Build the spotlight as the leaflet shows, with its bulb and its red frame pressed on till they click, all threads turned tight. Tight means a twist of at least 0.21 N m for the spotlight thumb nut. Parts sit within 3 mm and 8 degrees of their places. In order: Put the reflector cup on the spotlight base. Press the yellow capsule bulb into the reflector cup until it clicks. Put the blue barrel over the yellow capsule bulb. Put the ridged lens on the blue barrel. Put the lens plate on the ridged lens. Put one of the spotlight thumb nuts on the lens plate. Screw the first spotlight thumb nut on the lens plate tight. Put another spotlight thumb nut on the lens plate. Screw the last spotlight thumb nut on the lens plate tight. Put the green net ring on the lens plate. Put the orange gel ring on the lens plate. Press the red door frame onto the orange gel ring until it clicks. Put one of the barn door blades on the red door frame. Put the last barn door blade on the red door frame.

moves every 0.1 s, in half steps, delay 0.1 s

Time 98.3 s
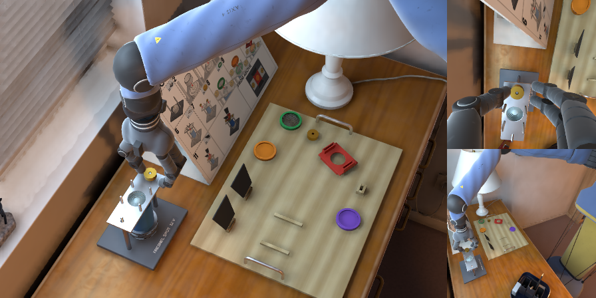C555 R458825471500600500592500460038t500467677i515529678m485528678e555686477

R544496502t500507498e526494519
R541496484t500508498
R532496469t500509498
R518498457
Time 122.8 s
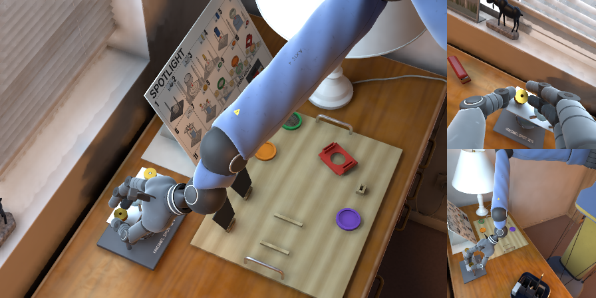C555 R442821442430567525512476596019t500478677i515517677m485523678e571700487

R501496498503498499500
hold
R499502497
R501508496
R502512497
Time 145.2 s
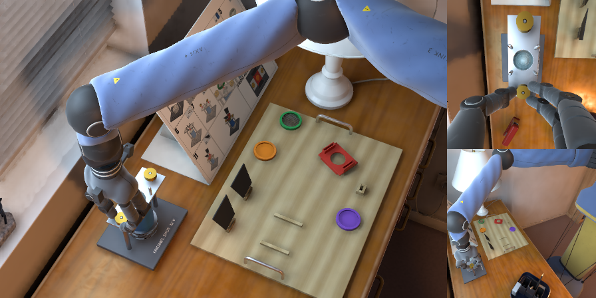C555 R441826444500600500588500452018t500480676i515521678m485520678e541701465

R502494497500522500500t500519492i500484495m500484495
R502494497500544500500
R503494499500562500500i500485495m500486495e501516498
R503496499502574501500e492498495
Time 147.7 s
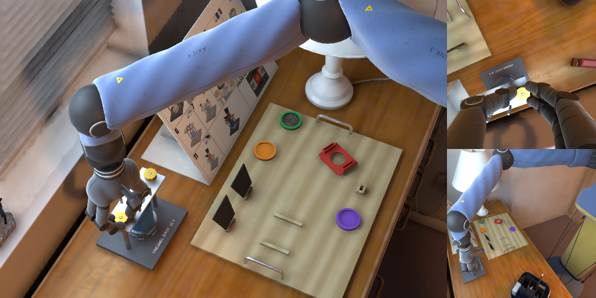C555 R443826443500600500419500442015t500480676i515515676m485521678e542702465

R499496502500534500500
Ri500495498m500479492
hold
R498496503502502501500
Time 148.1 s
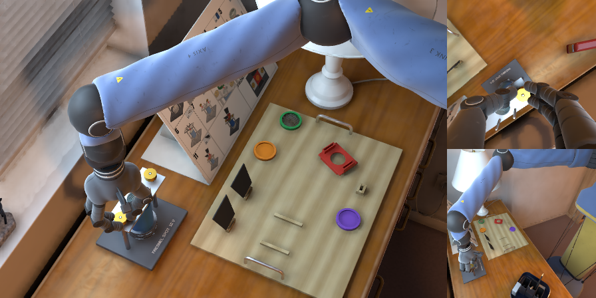C555 R443826443500600500408500462015t500481676i515514676m485523678e542703466

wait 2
Rt500515494i500498499m500483494
Rt500505498i500499499m500494498
Rt500499500i500501500m500501500
Rt500498500i500502500m500502500
Rt500497500i500503500m500503500
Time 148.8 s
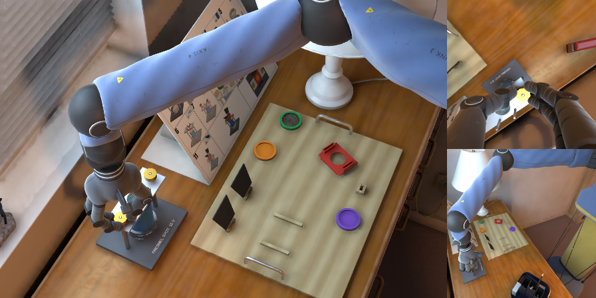C555 R443826443500600500407500463016t500480676i515514676m485523678e543704466

Rt500496500i500504500m500504500
R502496501500500500500m500502500
hold
hold
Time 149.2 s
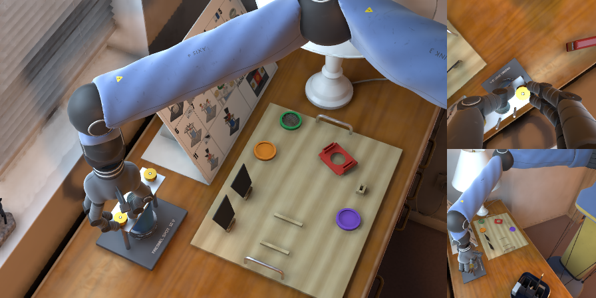C555 R442826443500600500407500463025t500476676i515519676m485527679e543703466

Ri500500499
Rt500499500
hold
Ri500499499
R501494498
R501484498e492492495
R501474498t500498500i500498500e493476496
R501466498t500499500e491470496
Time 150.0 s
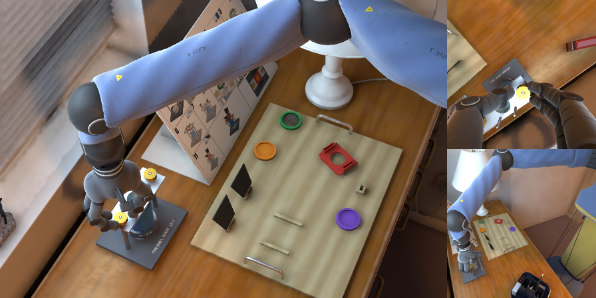C555 R442825444500600500407500463026t500475676i515520675m485527679e543702466

R502468497i500503502e493472496
R502478497t500499501i500505502m500499500
Ri500506502
hold
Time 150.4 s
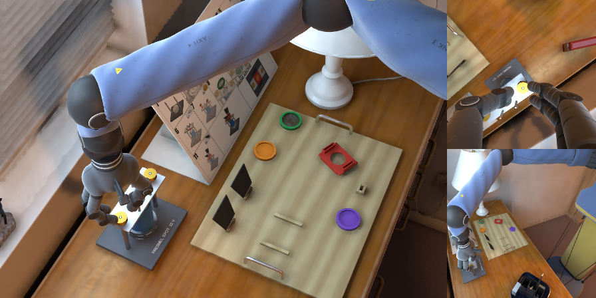C555 R442819444500600500407500463028t500474676i515521677m485527678e542696466

Rt500499500i500503501
hold
hold
hold
R501494496
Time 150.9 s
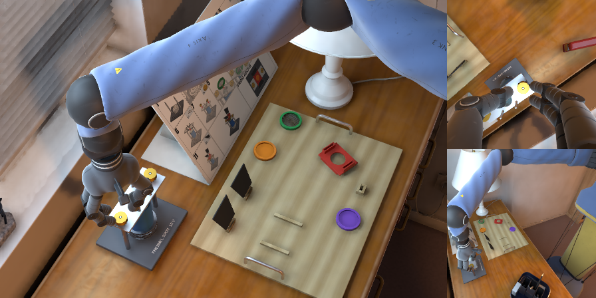C555 R442819444500600500407500463031t500472676i515526678m485526678e542696466

hold
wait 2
Rt500497501i500504501m500503500
Rt500481506i500519505m500518505
Rt500463506i500539505m500536504
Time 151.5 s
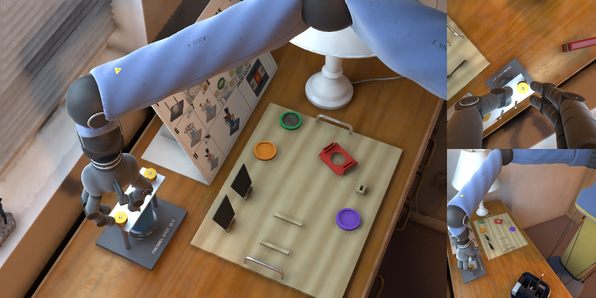C555 R442819443500600500407500463034t500471677i515527679m485527679e542696466

Rt500447501i500555500m500554500
Rt500455496m500549495
Ri500530494
Rt500484495
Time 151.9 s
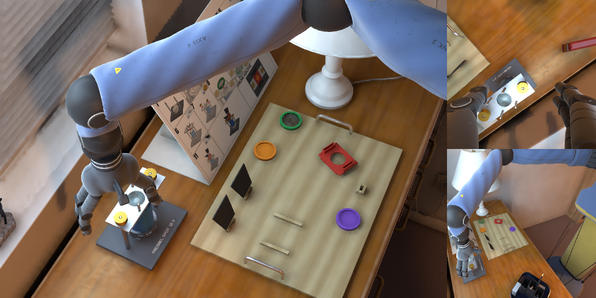C555 R442819443500600500407500463142t500417680i515581681m485582680e542696466

hold
hold
R504484498t500500499
R504468501500498500500t500501500
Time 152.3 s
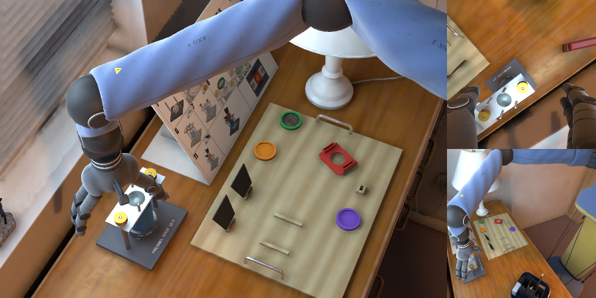C555 R442819443500600500407500463152t500407676i515590678m485590678e542696466

R510446507503494499500
R518432516505488496500e498430499
R531436530507478493500e499422497
R539448542508470491500t500505500i500496500m500495500e506434502
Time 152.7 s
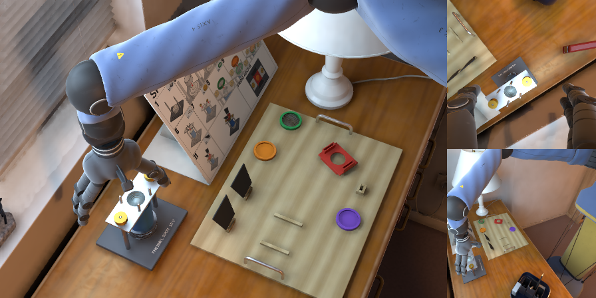C555 R445808447501600502410502457152t500408676i515590678m485590678e544688468

R551472550509466489500t500513500i500488500m500487500e509454504
R554484557510464488500i500488500
R555498558510462485500t500511500i500489500m500488500
R554504557510462485500t500507500i500489500m500488500
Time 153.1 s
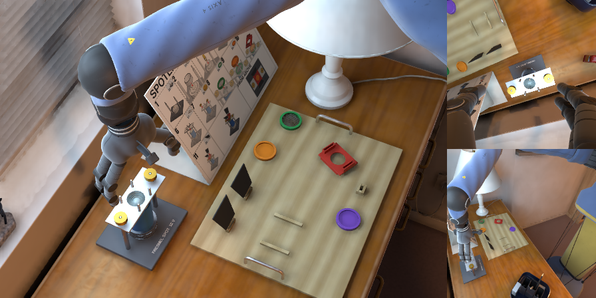C555 R456803458507599510424512436136t500420677i515578678m485578678e547676470

R555512555510462485500t500506500i500489500m500488500
R555514555509464487500t500505500i500489500m500488500
R554516557508464484500t500506500i500489500m500488500e505496503
R555518558506464483500t500507500i500489500m500488500e500498500
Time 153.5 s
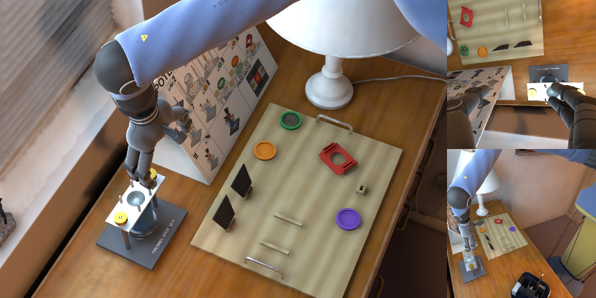C555 R467806471513597518446523419115t500427677i515566678m485564678e551673472

R553518554506464483500t500508500i500489500m500488500e498500499
R555518555506464483500t500509500i500489500m500488500
R555516555508464481500t500509500i500488499m500495500
R555518555506466480500t500509500i500495500m500495500
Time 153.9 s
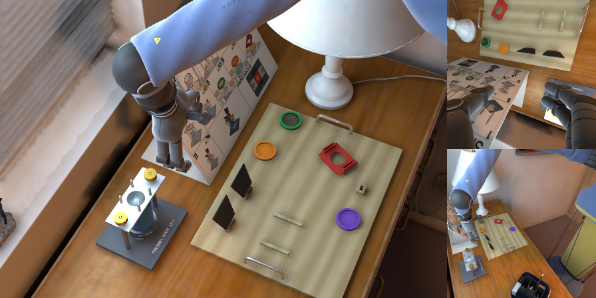C555 R477810482518595526469530410095t500435677i515554678m485552678e553671474

R553518554504466479500t500510500i500495499m500496499
R553518554504466479500t500510500e497504498
R552516556504466479500t500509498i500497499m500498499
R555516555503466478500t500504500i500494499m500495499
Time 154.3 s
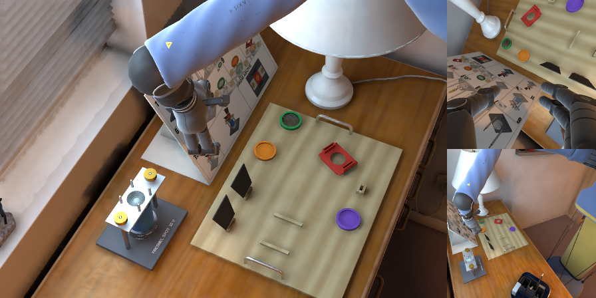C555 R490815496525590535501536407075t500448677i515547677m485546677e554671475

R555518555503468478500t500502500i500499500m500500499
R555520555504468476500t500501500e503530507
R555518555502468475500t500502499i500502500m500502500e507540512
R555518555500468474500e513544516
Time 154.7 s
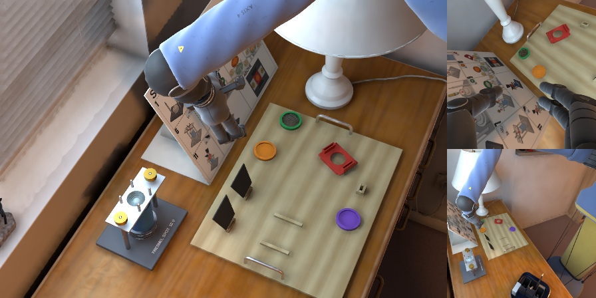C555 R501819508531585543529534411070t500452676i515545677m485545676e555673476

R554518557500470474500e515550517
R555520555500470474500
R555522555500470474500
R553524554500470474500e512544510
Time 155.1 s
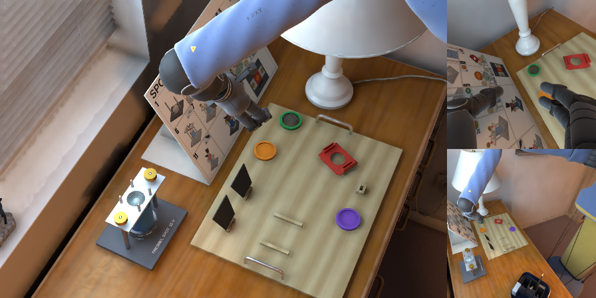C555 R512824521536579549554525420070t500453676i515545677m485546676e559680480

R552528553500472474500e512552510
R553534551499474473500e501552503
R548538551499476473500
R545550544498478475500e502576501
